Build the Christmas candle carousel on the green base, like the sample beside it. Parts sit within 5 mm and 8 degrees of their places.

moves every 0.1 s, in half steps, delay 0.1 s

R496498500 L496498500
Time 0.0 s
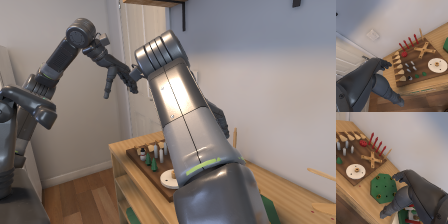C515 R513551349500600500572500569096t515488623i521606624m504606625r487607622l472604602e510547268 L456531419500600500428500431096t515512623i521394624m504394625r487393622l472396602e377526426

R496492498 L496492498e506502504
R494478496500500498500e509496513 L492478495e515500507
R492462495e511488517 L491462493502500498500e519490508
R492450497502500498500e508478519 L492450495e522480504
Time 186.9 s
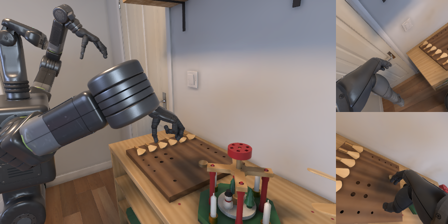C515 R493575417501600503597499525065t515507624i524586625m506587625r490540566l478539560e480516331 L405497506500600500414500448096t515512623i521394624m504394625r487393622l472396602e339507520

R429542576498476502500e514496594
R427538578498478502500e510496599
R429536576498480500500e506502601
R429536576500480500500e499506602
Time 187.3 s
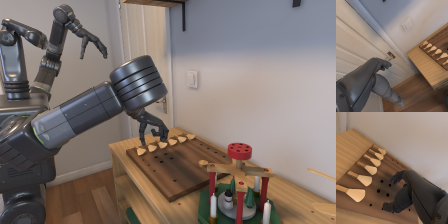C515 R479584433500600501591500542065t515507624i524586625m506587625r490540566l478539560e483514351 L405497506500600500414500448096t515512623i521394624m504394625r487393622l472396602e339507520

R428534574500484500500e493512606
R432528569500490500500e485508601
R443524557e483508587
R458516541
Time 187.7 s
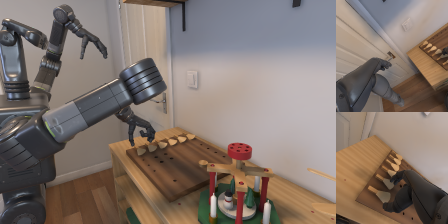C515 R464591449500600500586500552065t515507624i524586625m506587625r490540566l478539560e482516373 L405497507500600500414500448096t515512623i521394624m504394625r487393622l472396602e339507520

R474510522
R489504507
R498500502
hold
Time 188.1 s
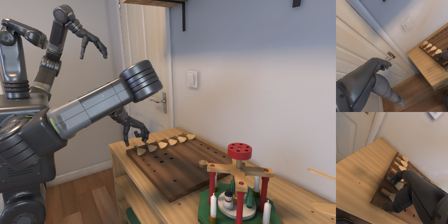C515 R458594456500600500586500552065t515507624i524586625m506587625r490540566l478539560e480517382 L405497507500600500414500448096t515512623i521394624m504394625r487393622l472396602e339507520

hold
hold
hold
R500498496
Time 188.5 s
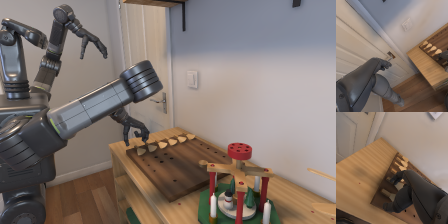C515 R458594456500600500586500552065t515507624i524586625m506587625r490540566l478539560e480517382 L405497507500600500414500448096t515512623i521394624m504394625r487393622l472396602e339507520

R501498494
hold
hold
hold
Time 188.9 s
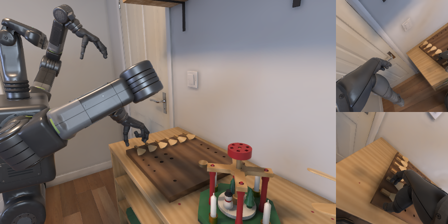C515 R458594455500600500585500552065t515507624i524586625m506587625r490540566l478539560e480517382 L405497507500600500414500448096t515512623i521394624m504394625r487393622l472396602e339507520

R502510498t500505500i500495500m500495500
R504524498
R502530498t500505500i500495500m500495500
R500528498500498500500t500504500i500495500m500495500
R500518498t500504500i500495500m500495500
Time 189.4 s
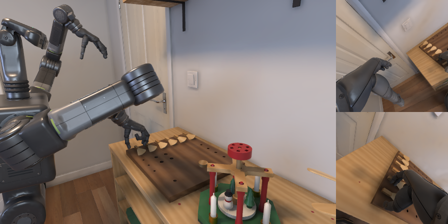C515 R458599456500600500585500552054t515512624i524581625m506581626r490540566l478539560e481521383 L405497507500600500414500448096t515512623i521394624m504394625r487393622l472396602e339507520

Rt500504500i500495500m500495500
Rt500504500i500495500m500495500
Rt500504500i500495500m500495500
Rt500504500i500495500m500495500
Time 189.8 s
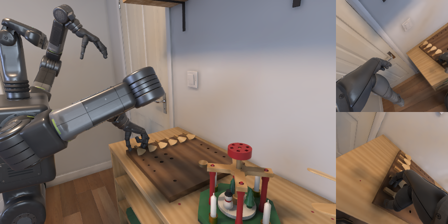C515 R458601456500600500585500553045t515516624i524576626m506576626r490540566l478539560e481522383 L405497507500600500414500448096t515512623i521394624m504394625r487393622l472396602e339507520

Rt500504500i500495500m500495500
Rt500504500i500494500m500495500
Rt500504500i500494500m500495500
Rt500505500i500494500m500495500
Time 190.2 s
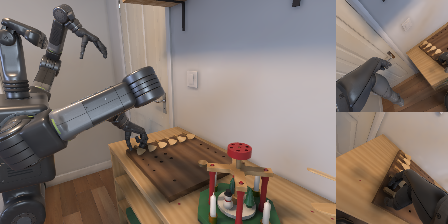C515 R458601456500600500585500553034t515521624i524569626m506569626r490540566l478539560e481522383 L405497507500600500414500448096t515512623i521394624m504394625r487393622l472396602e339507520

Rt500505500i500494500m500494500
Rt500505500i500494500m500494500
Rt500505500i500494500m500494500
Rt499505500i500494500m500494500
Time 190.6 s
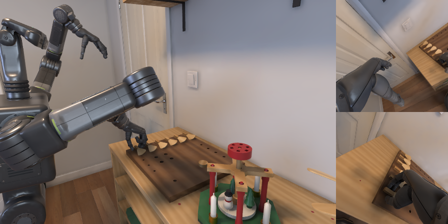C515 R458601456500600500585500553021t516526625i524561626m506562626r490540566l478539560e481522383 L405497507500600500414500448096t515512623i521394624m504394625r487393622l472396602e339507520

Rt499505500i500494500m500494500
Rt500505500i500494500m500494500
Rt500506500i499499499m500499499
Rt500503499i499496498m500498498
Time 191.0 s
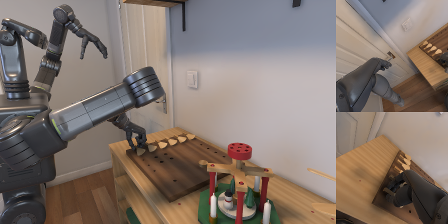C515 R459601456500600500585500553010t515531625i525556627m506556626r490540566l478539560e481522383 L405497507500600500414500448096t515512623i521394624m504394625r487393622l472396602e339507520

Rt501508498i498494498m500496498r500500499l500500499
Rt501511496i498491497m500493497r500500497l501500497
Rt501512496
R498496498r500500497l501501497
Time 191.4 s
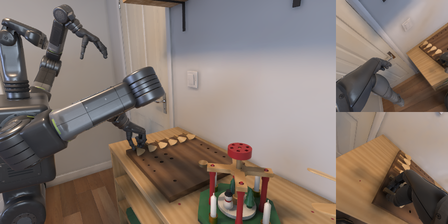C515 R459601456500600500585500553008t515533625i524556626m506555625r490540564l479539558e481522383 L405497507500600500414500448096t515512623i521394624m504394625r487393622l472396602e339507520

R498488496r500500497l501501497
R498474496
R498454496500502500500r500500497l500500498e493470487
R503438492e490460481
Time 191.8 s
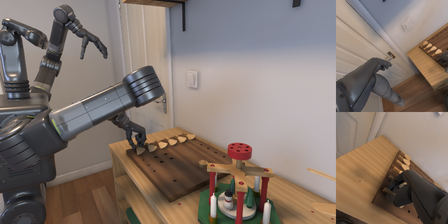C515 R459599456500600500585500552008t515533624i524555626m506555625r490540561l479540555e481521383 L405497507500600500414500448096t515512623i521394624m504394625r487393622l472396602e339507520

R516428477500506500500r500501497l500500498e495458459
R532426458500512500500e501462440
R548436436500518500500e507472420
R557444422500520500500i499493498r499501498l500501499e508478406
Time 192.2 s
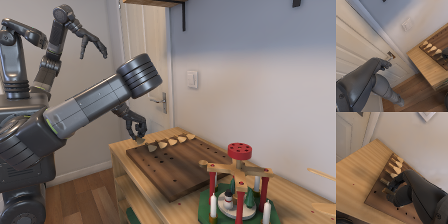C515 R462585451500600500588500548008t515533624i524555626m506555625r490541558l479540553e480512375 L404497507500600500414500448096t515512623i521394624m504394625r487393622l472396602e339507520

R563450415500522500500e504484400
R565454413500524500500e500490400
R565458413500526500500r500502499l500501499e498498404
R565462413498528500500e496502407
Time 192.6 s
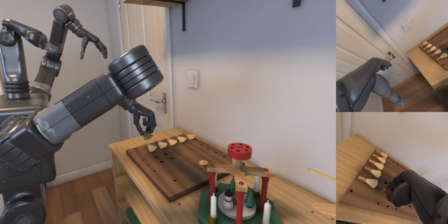C515 R474575435500600501594500534008t515533624i524555626m506555625r490542556l478541551e481509354 L405497506500600500414500448096t515512623i521394624m504394625r487393622l472396602e339507520

R568464411498530500500e492506409
R570464412500530500500e487510415
R570464412500532500500e485512420
R568466411498532500500e482512428
